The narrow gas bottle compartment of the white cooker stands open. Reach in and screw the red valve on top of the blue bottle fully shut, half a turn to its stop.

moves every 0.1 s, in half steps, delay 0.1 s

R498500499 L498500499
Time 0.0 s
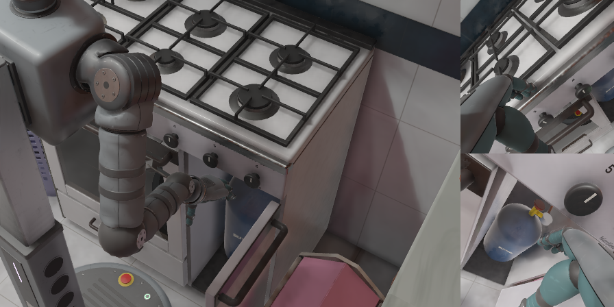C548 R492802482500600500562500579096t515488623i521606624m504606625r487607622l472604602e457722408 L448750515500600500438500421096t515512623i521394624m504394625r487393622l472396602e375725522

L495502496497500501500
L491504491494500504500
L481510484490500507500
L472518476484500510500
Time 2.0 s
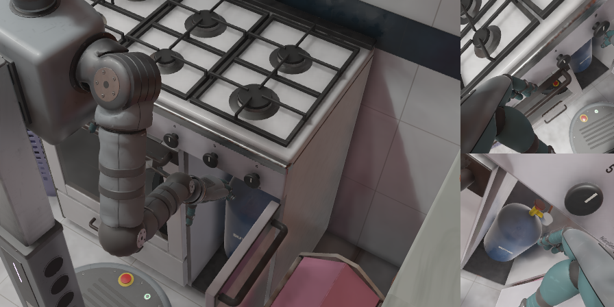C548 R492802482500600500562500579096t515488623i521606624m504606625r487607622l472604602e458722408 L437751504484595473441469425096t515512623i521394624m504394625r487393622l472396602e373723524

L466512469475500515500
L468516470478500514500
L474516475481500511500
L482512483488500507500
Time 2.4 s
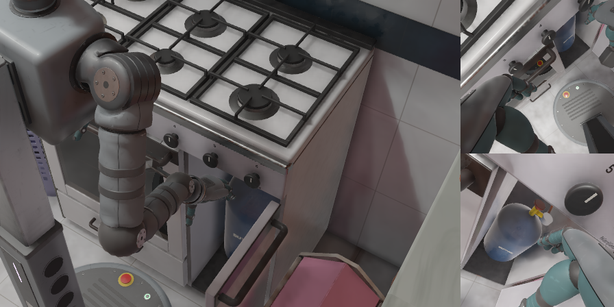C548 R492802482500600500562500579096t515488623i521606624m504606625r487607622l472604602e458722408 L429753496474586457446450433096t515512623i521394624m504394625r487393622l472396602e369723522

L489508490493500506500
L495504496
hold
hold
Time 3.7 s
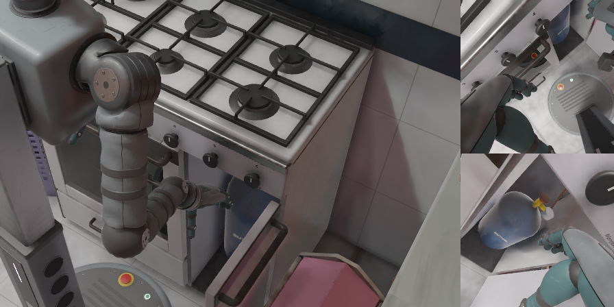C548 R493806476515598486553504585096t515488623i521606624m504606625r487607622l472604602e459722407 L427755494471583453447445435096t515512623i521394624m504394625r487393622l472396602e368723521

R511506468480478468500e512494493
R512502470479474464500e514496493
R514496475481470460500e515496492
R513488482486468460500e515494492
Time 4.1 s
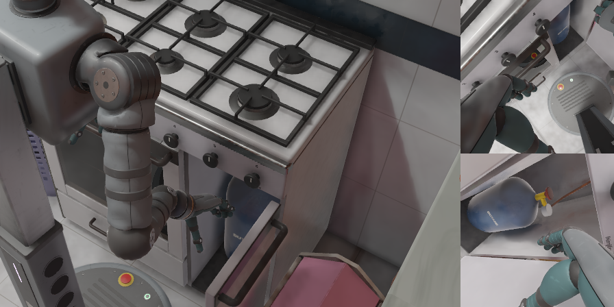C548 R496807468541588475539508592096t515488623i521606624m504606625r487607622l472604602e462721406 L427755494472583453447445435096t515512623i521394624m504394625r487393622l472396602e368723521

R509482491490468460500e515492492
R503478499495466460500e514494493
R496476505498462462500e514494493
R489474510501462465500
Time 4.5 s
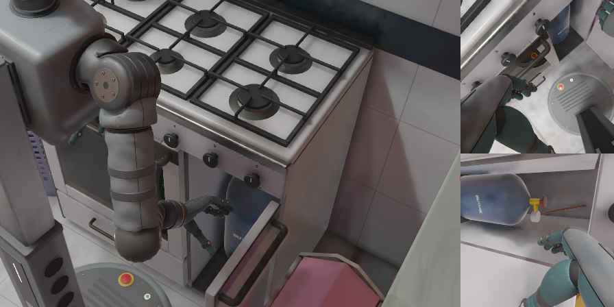C548 R500803466571568483517507598096t515488623i521606624m504606625r487607622l472604602e466719404 L428755494472583453447445435096t515512623i521394624m504394625r487393622l472396602e368723521

R481472513504462469500
R474474514506464474500
R472476513507466477500
R470478512507468481500
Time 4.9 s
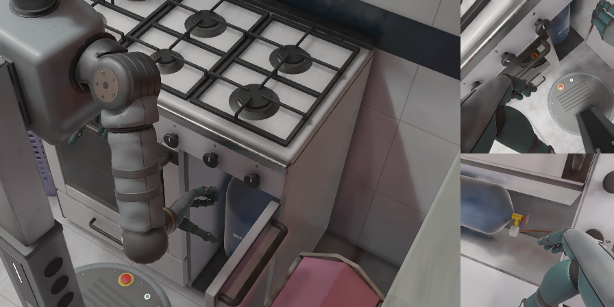C548 R496797470587549508489503599096t515488623i521606624m504606625r487607622l472604602e469718402 L427755494471583453447445435096t515512623i521394624m504394625r487393622l472396602e368723521

R469482510507472486500e505496494
R472486507507478490500e500498496
R479490503505484494500
R488494501503490495500
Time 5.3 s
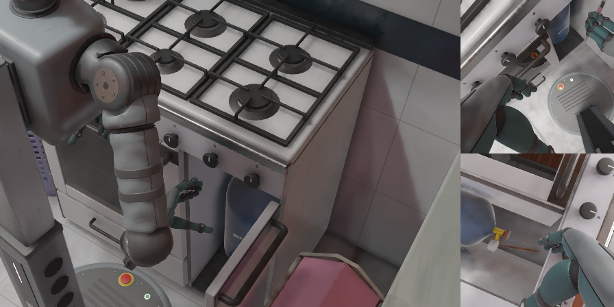C548 R490792473588538529468501595096t515488623i521606624m504606625r487607622l472604602e470717401 L427755494471583453447445435096t515512623i521394624m504394625r487393622l472396602e368723521

R495498502 L498500499
R497500501500500500500
hold
hold
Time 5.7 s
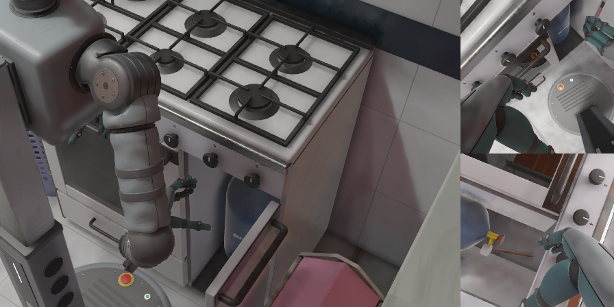C548 R488791473587536533464500593096t515488623i521606624m504606625r487607622l472604602e471717401 L427755494471583453447445435096t515512623i521394624m504394625r487393622l472396602e367723521

hold
R500506500e498506499 L498506499e500506504
R500516500e498516499 L498516499e500514504
R498526499e500526500 L500524500e502526501
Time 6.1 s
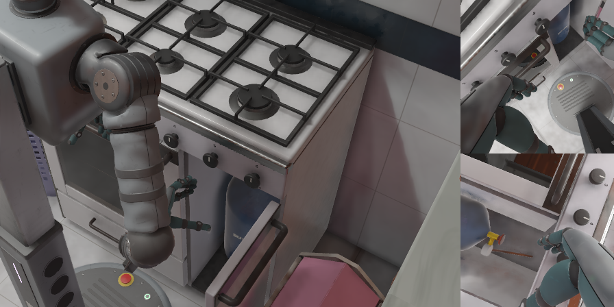C548 R488792473587536533464500593096t515488623i521606624m504606625r487607622l472604602e471717401 L427755494471583453447445435096t515512623i521394624m504394625r487393622l472396602e367723521

R498532499e501534498 L500532500e500536500
R500540500e500540500 L500542500e498540499
R501548498e499544506 L500550500e496540500
R500550500e498546508 L498550499e496538500
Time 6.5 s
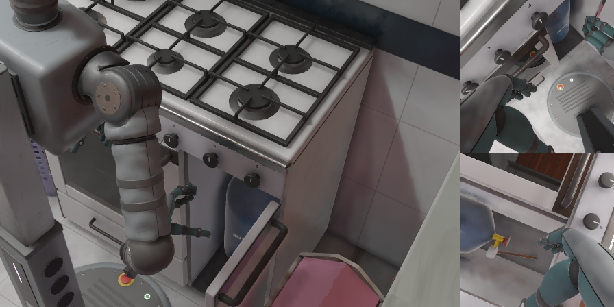C548 R488799473587536533464500593096t515488623i521606624m504606625r487607622l472604602e471725401 L427763494471583453447445435096t515512623i521394624m504394625r487393622l472396602e367730521

R497544501e498542504 L498542499e497540501
R498538499e500540500 L498538499e500540500
R498538499e501538498 L500538500e500540500
R498540499e500540500 L500540500e498540499
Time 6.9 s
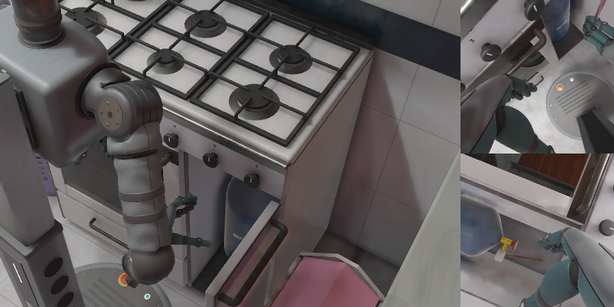C548 R488810473587536533464500593096t515488623i521606624m504606625r487607622l472604602e470734402 L427773494471583453447445435096t515512623i521394624m504394625r487393622l472396602e367739521

R498538499e500540500 L498538499e500540500
R500540500e500540500 L498540499e498540499
R500538500e500540500 L498538499e500540500
R500536500e501538498 L500536500e500540500
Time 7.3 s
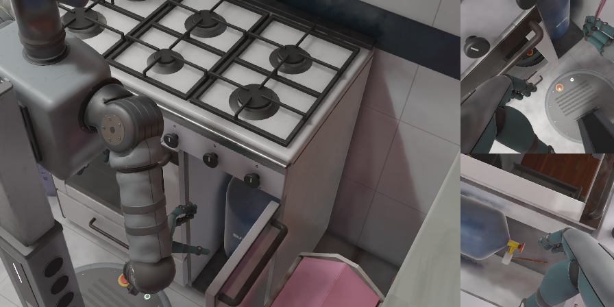C548 R488819473587536533464500593096t515488623i521606624m504606625r487607622l472604602e470743403 L427782494472583453447445435096t515512623i521394624m504394625r487393622l472396602e367748521

R498540499e500540500 L500540500e500538500
R498538499e500540500 L498540499e499538502
R500538500e500540500 L498540499e499540502
R500540500e500540500 L500540500e500540500
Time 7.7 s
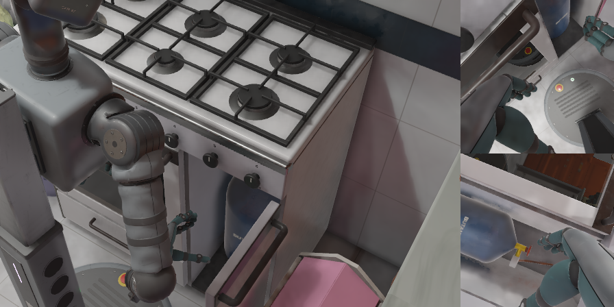C548 R488827473587536533464500593096t515488623i521606624m504606625r487607622l472604602e471752403 L427791494471583453447445435096t515512623i521394624m504394625r487393622l472396602e367757521

R500538500e499538497 L500536500e500540500
R498540499e500540500 L500538500e498540499
R498540499e500540500 L498540499e500540500
R500538500e501540498 L498540499e500540500
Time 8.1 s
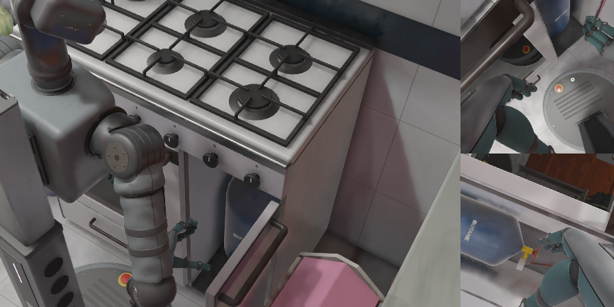C548 R488836473587536533464500593096t515488623i521606624m504606625r487607622l472604602e470761403 L427799494472583453447445435096t515512623i521394624m504394625r487393622l472396602e367765521

R500538500e500540500 L500540500e500540500
R498538499e500540500 L500538500e500538500
R498538499e500538500 L498536499e500538500
R500534500e502536496 L498534499e502540501
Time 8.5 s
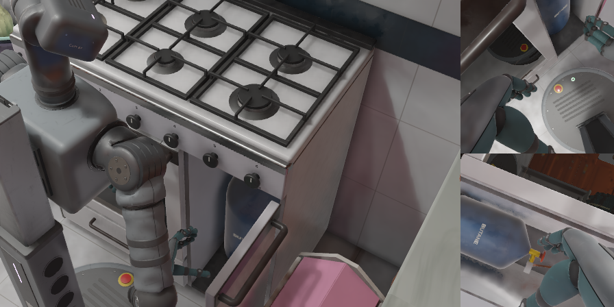C548 R488845473587536533464500593096t515488623i521606624m504606625r487607622l472604602e470770402 L427808494471583453447445435096t515512623i521394624m504394625r487393622l472396602e367774521

R500528500e502534490 L500528500e504542502
R500518500e502524492 L500518500e504530500
R500508500e501510498 L500508500e502512501
hold
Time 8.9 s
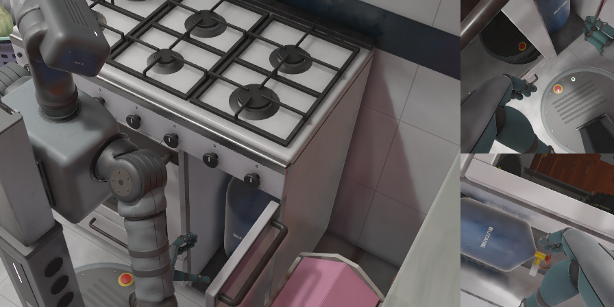C548 R488851473587536533464500593096t515488623i521606624m504606625r487607622l472604602e471777401 L427814494472583453447445435096t515512623i521394624m504394625r487393622l472396602e368783521

hold
hold
hold
hold
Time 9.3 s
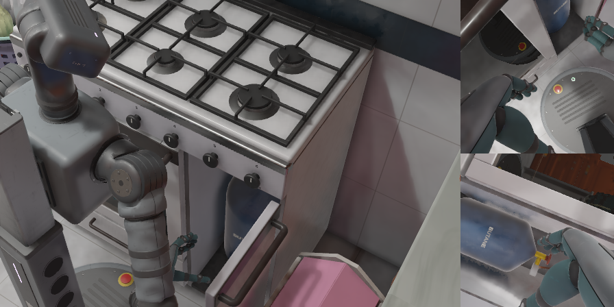C548 R488851473587536533464500593096t515488623i521606624m504606625r487607622l472604602e471777401 L427815494472583453447445435096t515512623i521394624m504394625r487393622l472396602e368783522

Ri501500500r500487501l500497502
Ri502500500m501500500r500460494l502476507
Ri502500500m502500500r502440468l506444494
Rm502500500r503450451l507440465
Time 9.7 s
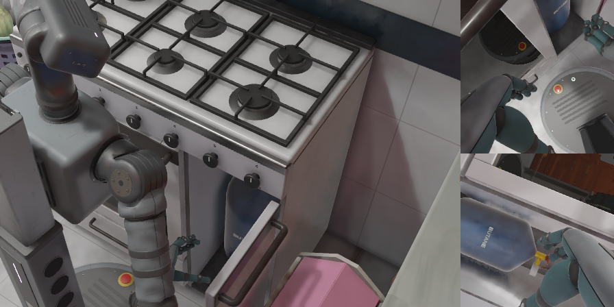C548 R488851473587536533464500593096t515488623i523605624m505606625r487576619l473588609e471777401 L427815494471583453447445435096t515512623i521394624m504394625r487393622l472396602e368783522

Rr503477455l504464454
Rl501492468
Rl500501486
Rt500501500i500497501m500499500r500500497
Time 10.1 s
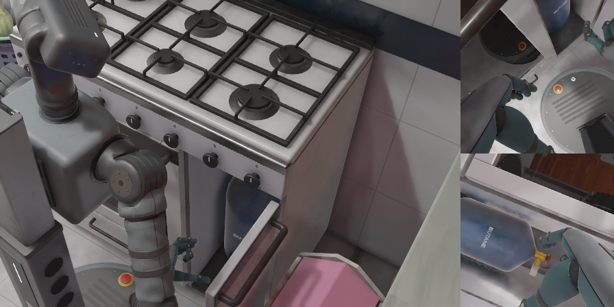C548 R488851473587536533464500593096t515488623i523606624m506606625r490540568l478539564e471777401 L427815494471583453447445435096t515512623i521394624m504394625r487393622l472396602e368783521

R504498506501500498500t500506501i500490501m500493500l501500497
R508494517502500496500t500511501i500486501m500488500
R516488536503500493500t500508501i501493500m500488500
R526484554506500487500t500506500i501496500m500495500
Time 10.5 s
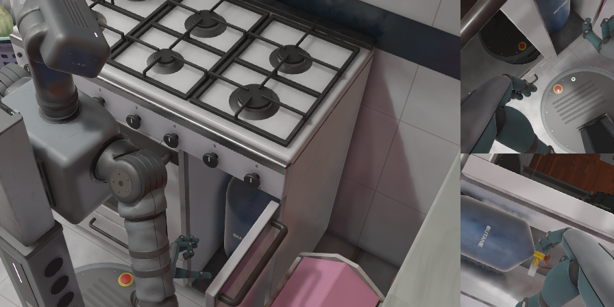C548 R489850476588534534464500593084t515496624i523593626m506597625r490540566l479539560e471777402 L427815494471583453447445435096t515512623i521394624m504394625r487393622l472396602e368783521

R534480569507500486500t500505500m500496500
R540478576505500485500t500508501i500496500m500497500r500501499l500500499
R542476579505498485500t500501500i500501500m500499500r500501500l500501500
R544476580505498485500t499500500i500501500m500499500
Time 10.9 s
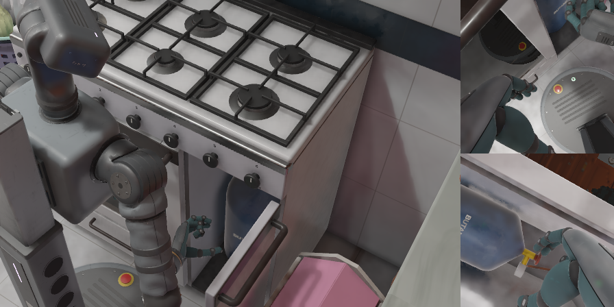C548 R498845492591522535464500593072t515504625i524590626m506591625r490540566l479539559e472782409 L427815494471583453447445435096t515512623i521394624m504394625r487393622l472396602e368783521

R545476578507498486500t500499500i500501500
R545476578506496487500
R546478577505496489500l500499500
R548480576504496491500
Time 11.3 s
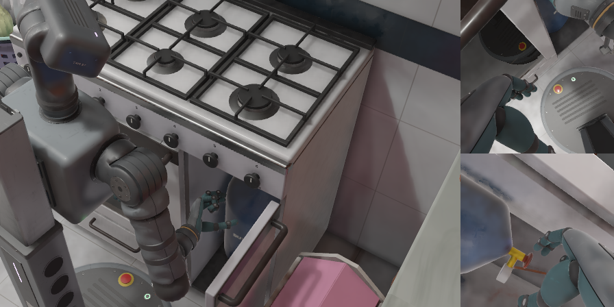C548 R508840510592511537462500593073t515503625i524591626m506591625r490541566l479540560e476786421 L427815494471583453447445435096t515512623i521394624m504394625r487393622l472396602e368783521

R548480576503494495500
R551480575502492496500
R554484574501490498500
R556486573499488502500
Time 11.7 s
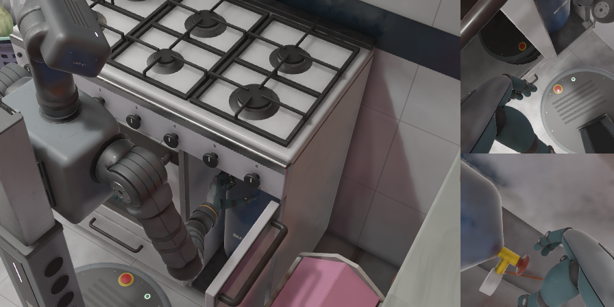C548 R520835527591506542458500591073t515503625i524591626m506591625r490541566l479539560e482787434 L427815494471583453447445435096t515512623i521394624m504394625r487393622l472396602e368783521

R554488563497486505500
R551490552496484509500
R543494540493486510500
R535496530493488510500
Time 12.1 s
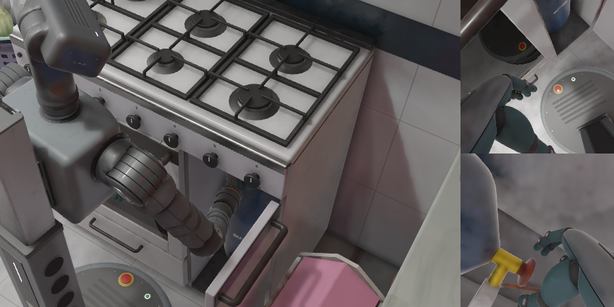C548 R531833541585511551448500586073t515503625i524591626m506591625r490541566l479539560e492783446 L427815494471583453447445435096t515512623i521394624m504394625r487393622l472396602e368783521

R525498518497490507500
R515498509497494505500
R505498503
hold
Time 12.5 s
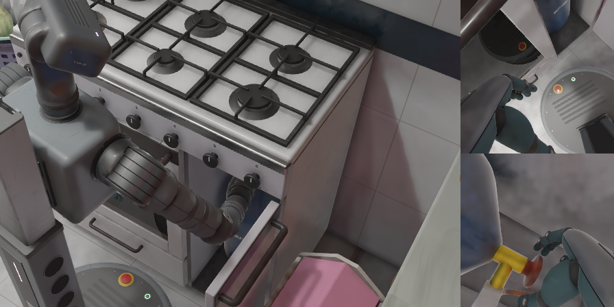C548 R536833545581517556443500582073t515503625i524591626m506591625r490541566l479539560e498778451 L427815494471583453447445435096t515512623i521394624m504394625r487393622l472396602e368783521

hold
hold
hold
hold
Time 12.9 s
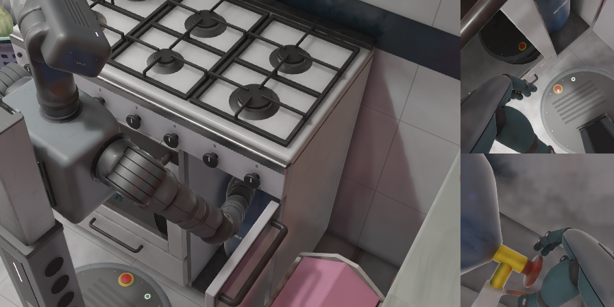C548 R536833545581517556443500582073t515503625i524591626m506591625r490541566l479539560e498778451 L427815494471583453447445435096t515512623i521394624m504394625r487393622l472396602e368783521

R496498500
hold
hold
R505500503500490500500t500499500m500499500
R514502509499482502500t500504500i500494500m500495500
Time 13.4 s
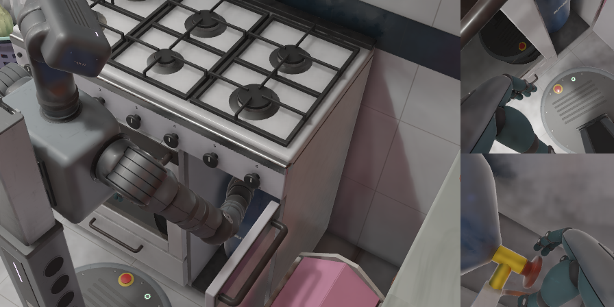C548 R536833545581517556443500582073t515503625i524591626m506591625r490541566l479539560e498778451 L427815494471583453447445435096t515512623i521394624m504394625r487393622l472396602e368783521

R519502511497480501500t500510500i500490500
R515502509497482501500i500496500m500495500
R509498504500488500500t500502500i500496500m500495500
R502498501500496500500t500502500m500495500
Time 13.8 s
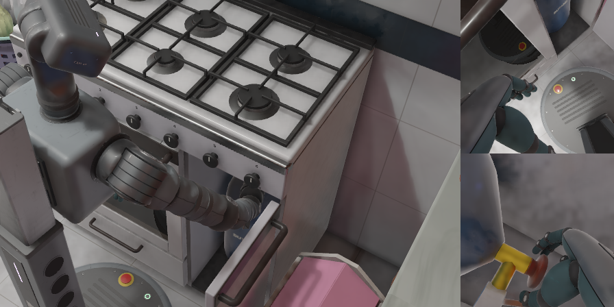C548 R539834548572518566432500574059t515511625i524584626m506586625r490541566l479539560e501774459 L427815494471583453447445435096t515512623i521394624m504394625r487393622l472396602e368783521

Rt500506499i499496499r500500499l500500499
Rt500500499i500498500l500501500
Rt500503500i500495500m500495500
Rt500504500i500495500
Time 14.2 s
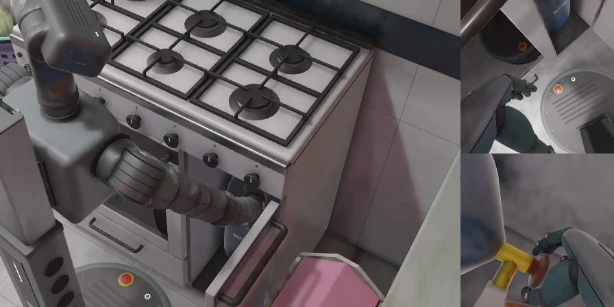C548 R539834548571519568431500572052t515514624i523581625m506581625r490541566l479539559e501774460 L427815494471583453447445435096t515512623i521394624m504394625r487393622l472396602e368783521

Ri500495500m500495500r500500501
Rt500504500i500495500m501500500l500499500
Rt500499500i500495500
Ri500495500
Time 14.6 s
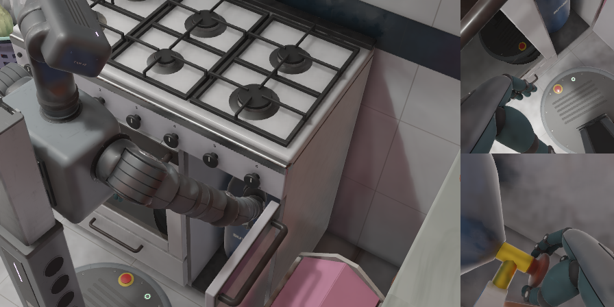C548 R539834548571519568431500572045t515516624i524575625m506578626r490541566l478539560e501774460 L427815494471583453447445435096t515512623i521394624m504394625r487393622l472396602e368783521

R498498499i500495500m500499500
Ri500495500
Ri500495500
Ri500495500
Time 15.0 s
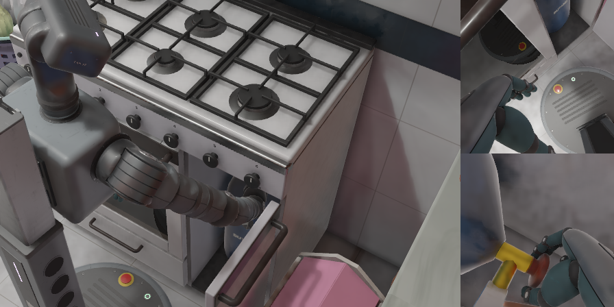C548 R539834548571519568431500572043t515515624i524568625m507578626r490541566l478539560e501774460 L427815494471583453447445435096t515512623i521394624m504394625r487393622l472396602e368783521

Ri500495500
Rt500508499i500497499m500496499r500500499
Rt501522496i499491497m500490497r500500497l501501498
Rt502529493i498487495m499486496
